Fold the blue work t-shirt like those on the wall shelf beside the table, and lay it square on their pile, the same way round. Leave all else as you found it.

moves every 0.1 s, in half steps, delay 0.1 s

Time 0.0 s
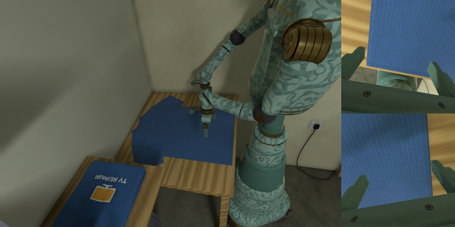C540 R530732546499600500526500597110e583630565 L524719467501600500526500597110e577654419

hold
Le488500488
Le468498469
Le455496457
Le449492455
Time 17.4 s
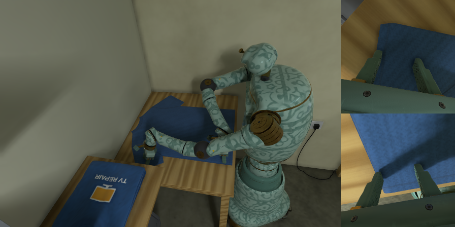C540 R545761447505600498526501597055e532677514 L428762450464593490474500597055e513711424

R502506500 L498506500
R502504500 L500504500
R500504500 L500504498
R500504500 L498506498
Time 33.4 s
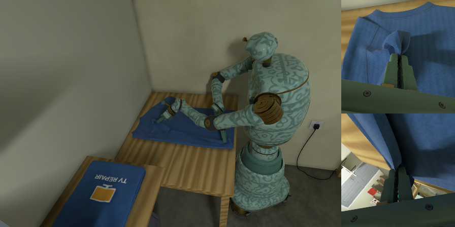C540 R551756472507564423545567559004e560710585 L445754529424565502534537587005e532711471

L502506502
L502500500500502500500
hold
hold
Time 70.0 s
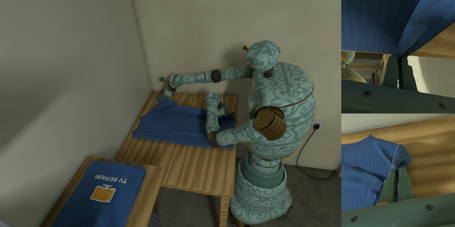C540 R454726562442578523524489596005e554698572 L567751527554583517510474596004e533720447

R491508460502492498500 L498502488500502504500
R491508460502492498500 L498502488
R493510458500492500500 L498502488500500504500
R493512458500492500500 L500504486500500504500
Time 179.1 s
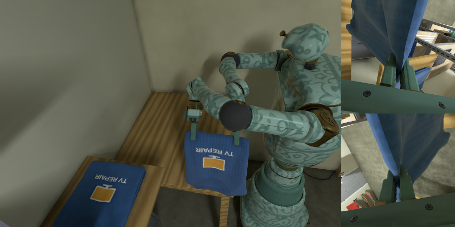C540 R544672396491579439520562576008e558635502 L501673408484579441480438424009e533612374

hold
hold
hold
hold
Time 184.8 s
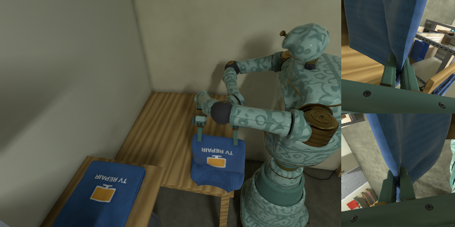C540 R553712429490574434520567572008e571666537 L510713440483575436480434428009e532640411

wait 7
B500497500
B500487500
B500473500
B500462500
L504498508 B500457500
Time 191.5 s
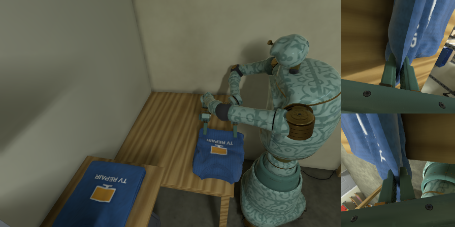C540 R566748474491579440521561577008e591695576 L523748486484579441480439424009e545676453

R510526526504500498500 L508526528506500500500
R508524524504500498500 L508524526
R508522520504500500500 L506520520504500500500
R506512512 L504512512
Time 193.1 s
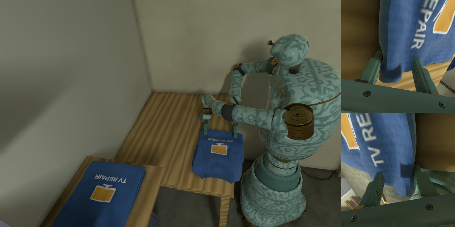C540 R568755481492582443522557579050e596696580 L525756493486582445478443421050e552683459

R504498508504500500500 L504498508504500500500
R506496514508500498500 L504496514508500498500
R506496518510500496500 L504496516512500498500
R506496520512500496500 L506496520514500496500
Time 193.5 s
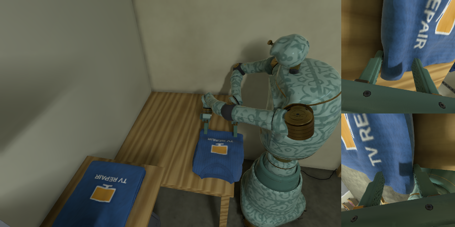C540 R569754483493584447523554581050e595695580 L526755495486584448478446419050e552682459

R506496522514500496500 L508496522514502496500
R506494524516498496500 L508494524514500496500
R508494526516498496500 L508494524516500496500
R510494528516500496500 L510494528518500494500
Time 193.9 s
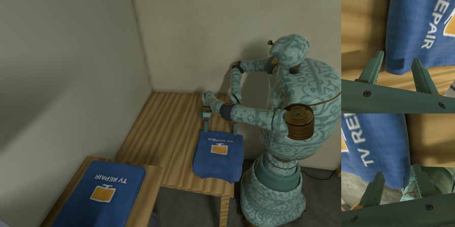C540 R570753489496590457523543587050e593690581 L527754501489590459476457413050e549680457

R510494528518500494500 L510494530518500494500
R508492530518500494500 L510494530518500496500
R508492528518500494500 L508494528518500496500
R508492526518500496500 L508490526518500496500
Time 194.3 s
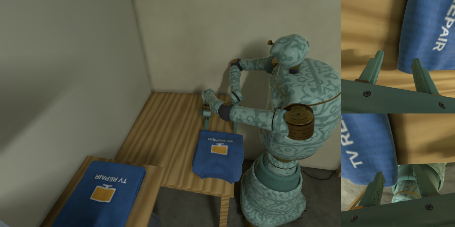C540 R572752495498594467525532591050e591686581 L529753506492595469475468408050e548680456

R508488522516500496500 L508486522516500496500
R506482518514500496500 L506482518512500496500
R506474514512500496500 L506474514510500496500
R504466512510500496500 L504466512510500496500
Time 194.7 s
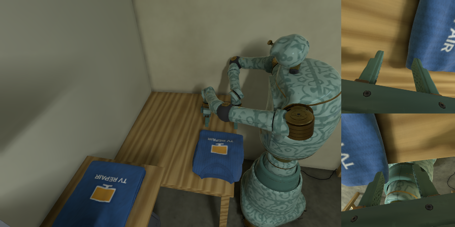C540 R573748500501598479526520594050e588680581 L530749511495598480474479406050e545677453

R504460510508500496500 L502460510510500498500
R502456508508500498500 L504458508508500498500
R502456506506498498500 L504456506506500498500
R502462504504498498500 L502460504504500498500
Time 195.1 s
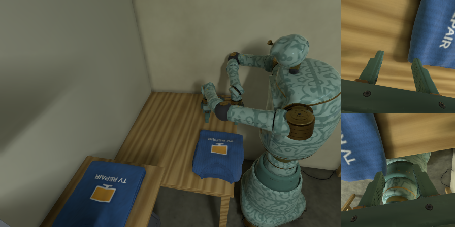C540 R573741502503599484526515595050e586674581 L531742513496599486474485405050e543674451

R502476502 L502476502
R500490500502500500500 L502492500
R500498500
hold
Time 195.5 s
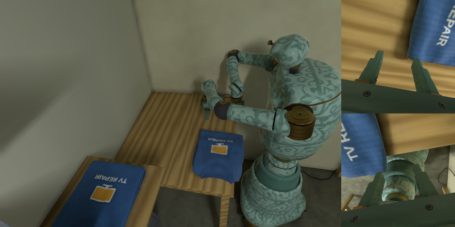C540 R574736502503599485526513596050e584669580 L531738514497599487474486404050e542671450

hold
hold
R500496500e500488500 L500494500
R500482500e500466498 L500482500e506502496
R502466498e502444494 L502464500e512496496
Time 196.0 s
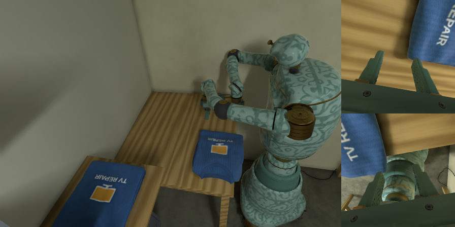C540 R574736502504599485526513596050e584669580 L531737514497599487474486404050e542671450

R502452498e506432494 L502450498e514484496
R502448500e508432494 L502448498e516474498
R502452500e508440496 L502454500e516472500
R500460500e508448494 L500460500e516472500
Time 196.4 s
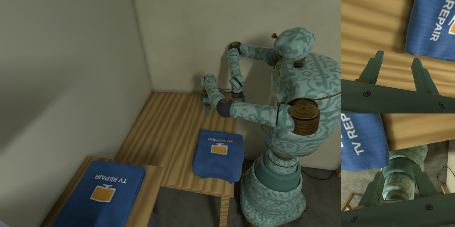C540 R574726502503599485526513596050e585655579 L531727513497599487474487404050e544668449

R500460498e506448494 L502462500e516474502
R500460498e506448494 L502460500e516474502
R502464500e506450494 L502464500e516478502
R500474500e504456494 L500474500e518484502
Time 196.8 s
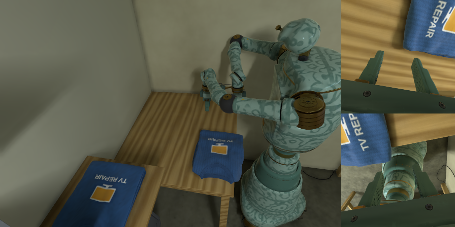C540 R574718502504599485526513596050e586644578 L531718513497599487474486404050e548662450

Re502472494 Le516494502
L500500500
L500502500
hold
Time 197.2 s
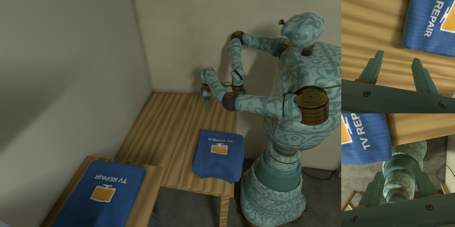C540 R574716502504599485526513596050e587638577 L531717513497599487474486404050e551660451

hold
B499500500
B494503500
B485508500
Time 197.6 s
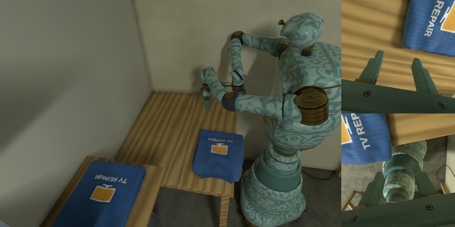C540 R574716502504599485526513596050e587638577 L531717513497599487474486404050e551660451

B475514500
B465518500
B457522500
B451525501
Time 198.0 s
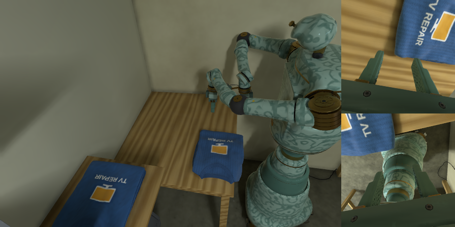C540 R583715493504599485526513596050e595638570 L541717504497599487474486404050e559660443

B448528501
B446529500
B446529500
B447527500
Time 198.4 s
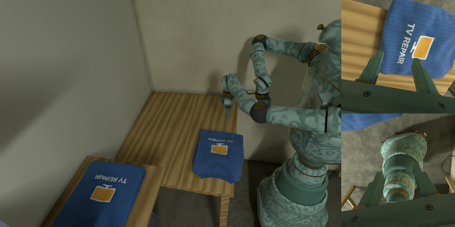C540 R602715476504599485526513596050e613638553 L559716487497599487474486404050e577660427

B452525500
B458522500
B466518501
B474513501
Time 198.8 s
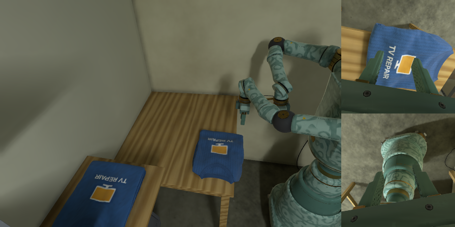C540 R619715461503599485526513596050e630638537 L576716472496599487474486404050e594660411

B485508500
hold
hold
R490502508504494502500 L494502492504492502500 B500500500
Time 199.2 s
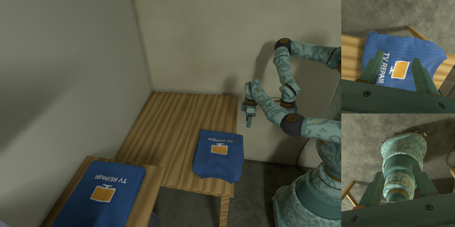C540 R623715456503599485526513596050e636638531 L580716468496599487474486404050e600660405

R488500510510486504503 L496500478510486504503
R486498508512482504500 L497498468514482504500
R484500510514480504500 L495500468514482504504
R482504516514482504500 L492504472514480504500
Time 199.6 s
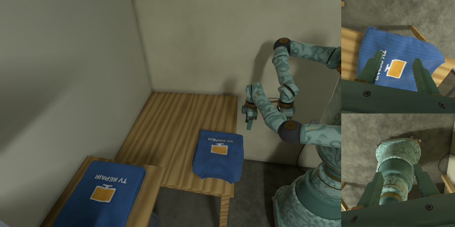C540 R620715458502600492516507598053e634637530 L579716463495600494485493401055e596662398

R482504516514480504503 L492504474514480504500
R482502514514480504500 L494502472514480504500
R484502512514480506500 L494504470514480504503
R484506514514480506500 L492506470514478504500
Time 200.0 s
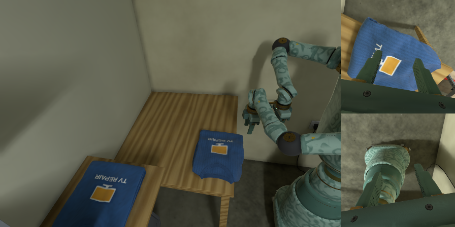C540 R616716462499600502501498600056e631635526 L577717458491600503499503400058e591665386

R482506514516478504504 L492506470514478504500
R482506514516478504500 L494506472516478506500
R482506512516478506500 L494508472516478506504
R482508512516478506500 L494508472516478506500
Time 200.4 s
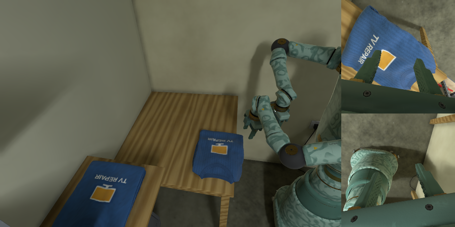C540 R612718464495599513486486598060e628634522 L576719452486598512515515402062e589668374

R482510512516476506503 L494508472516476506500
R484510510516476506500 L494510472516476506500
R484510510516476506500 L494510472516476506504
R484510510516476506500 L494510474518476506500
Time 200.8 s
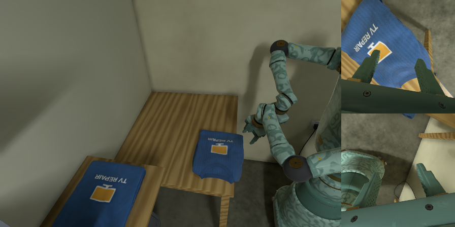C540 R608720467487597523470474592063e626634518 L574721446479595521531527409066e589672364

R484512510516476506504 L494512476518476506500
R486512508518476506500 L496512476518476506500
R486512506518476506500 L496512478516476506503
R488512506516476506500 L496512480516474506500
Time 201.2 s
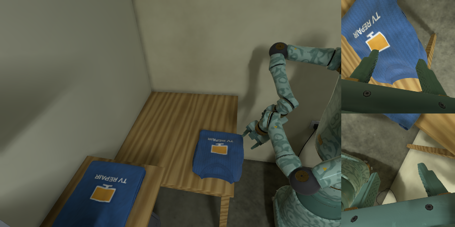C540 R605723469479592532456462581067e623635514 L573723440470591528545540420069e592677354

R488512506516476506504 L498512480518474506500
R488512506516478508500 L498514482516478510500
R488514502516478512500 L498514482514480514505
R488516504516480516500 L498516482512480518500
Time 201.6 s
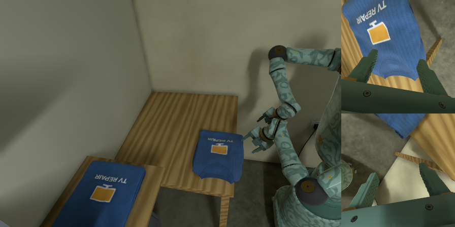C540 R602726470466586538445449566071e620638508 L572726436457584533556553436074e597683346

R490516504514482520504e492528480 L500516482512480522500
R490516502512484520500e496540488 L502518484512480522500
R490518502512484520500e500548496 L502518484512482522504
R490522502514484522500e504560498 L504522484512482522500
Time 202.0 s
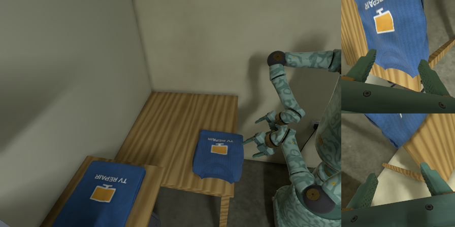C540 R599729471451577541445437555075e619642506 L572730433443575532555565448078e601688343

R490522502514484522505e508562502 L504522484512480522500
R492522500512484520500e512562502 L506522484510480522500
R492524502512484520500e518564506 L508524484510482522504
R492526500512484520500e522566508 L508526484510482520500
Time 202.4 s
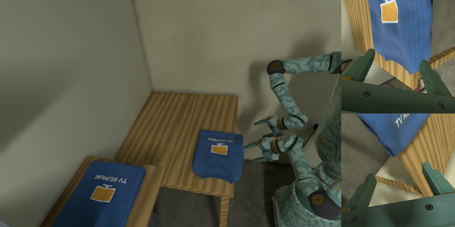C540 R597734471436565541450424542080e620655506 L573735429427562528550577461082e608695342

R492526500512484520503e524564506 L510526486510482520500
R494526500514484520500e524560504 L510526486510482520500
R494526500512484520500e524556502 L510526486512484520503
R494526498512484518500e526550502 L510526488510484520500
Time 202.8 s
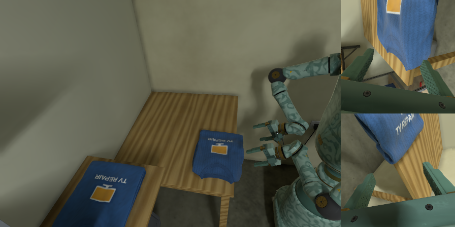C540 R595740471421549538459413527083e626671507 L575741426415547522542587475085e617703343

R494526498512486518504e526546500 L510526488510484520500
R494526498512486518500e524542496 L510526490510484518500
R496528498510486518500e522540496 L512528490510484518504
R496526496510486516500e522538496 L512526492508484516500
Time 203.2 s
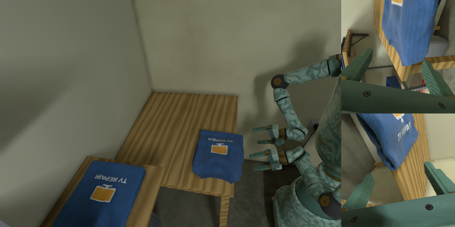C540 R594746470412535533469406516087e632681506 L577747423407533514531594485089e624708346

R496526496510486516503e524536494 L512526492508486516500
R498524496510486516500e524534494 L512524492508486516500
R498522496508488514500e522530492 L510522494508488514500
R500514498e512518496 L508514496506492508500
